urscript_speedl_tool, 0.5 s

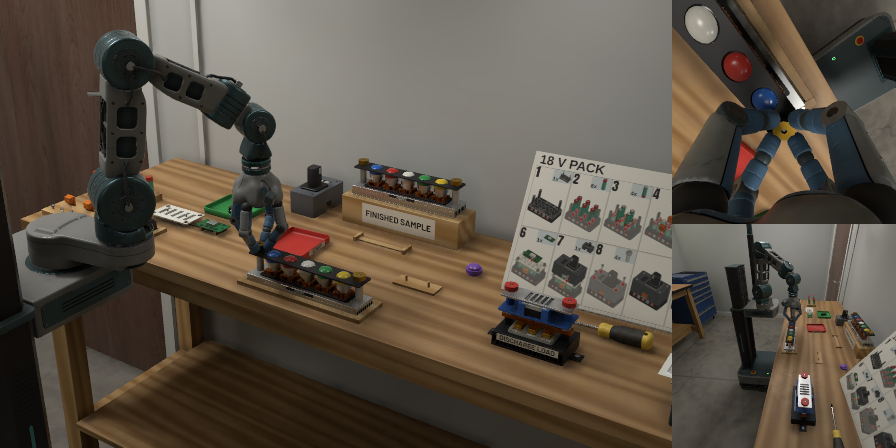R -164 784 1711, 0 100 0, -91 0 42, 20, tips 0 -19 157, 20 0 157, 0 19 157, -19 0 157. Base. Camera 875, 0 40 92, 100 0 0

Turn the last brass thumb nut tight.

speedl(in_tool([0.000, 0.000, 0.001, 0.01, -0.01, 2.09]), a=5)
rq_move(248)
set_thumb([0.000, 0.007, -0.003])
set_index([-0.009, 0.000, -0.005])
set_middle([0.000, -0.009, -0.006])
set_ring([0.009, 0.000, -0.006])
set_base([0.000, 0.000, 0.000])
